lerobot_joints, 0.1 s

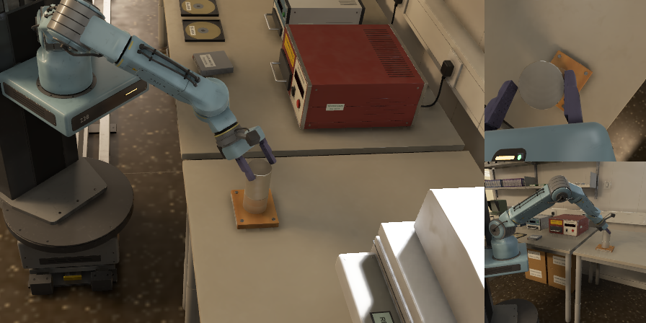R joints 37 56 55 93 -111 37 -117, 750 -40 138, 69 0 -72, -1 -100 -1, 69. Torso joints 420. Base. Camera 1343 -964 1130, -42 63 -66, 78 62 8
{"j1.pos": 36.5, "j2.pos": 56.3, "j3.pos": 55.5, "j4.pos": 92.8, "j5.pos": -111.1, "j6.pos": 37.1, "j7.pos": -117.2, "grip.pos": 95, "t1.pos": 419.7, "forward.pos": 0.0, "left.pos": 0.0, "turn_left.pos": 0.0}

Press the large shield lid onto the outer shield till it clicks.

{"j1.pos": 36.5, "j2.pos": 56.4, "j3.pos": 55.4, "j4.pos": 92.8, "j5.pos": -111.2, "j6.pos": 37.1, "j7.pos": -117.1, "grip.pos": 96, "t1.pos": 419.7, "forward.pos": -0.1, "left.pos": 0.1, "turn_left.pos": 0.0}
